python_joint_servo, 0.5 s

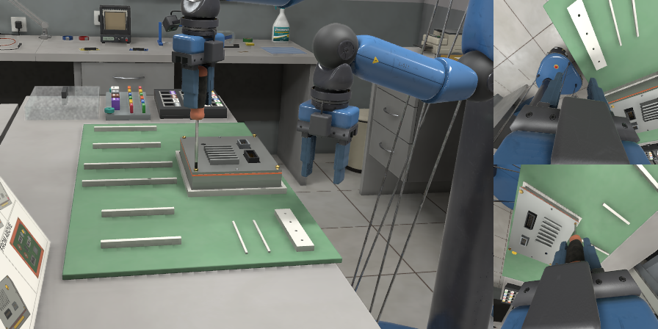R joints -32 50 45 0 -95 -100, 607 116 1062, 0 0 -100, 74 67 0, 30. L joints 10 -4 111 0 -107 40, 400 270 968, 0 0 -100, 76 -65 0, 50. Torso joints 832. Base. Camera 760 1238 1342, -21 -92 -34, -98 20 5
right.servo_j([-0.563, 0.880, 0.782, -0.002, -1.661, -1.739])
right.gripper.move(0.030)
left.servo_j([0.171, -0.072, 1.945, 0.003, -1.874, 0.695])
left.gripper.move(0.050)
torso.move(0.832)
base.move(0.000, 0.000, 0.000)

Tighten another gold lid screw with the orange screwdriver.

right.servo_j([-0.561, 0.881, 0.764, 0.005, -1.642, -1.405])
right.gripper.move(0.000)
left.servo_j([0.172, -0.069, 1.942, 0.003, -1.874, 0.694])
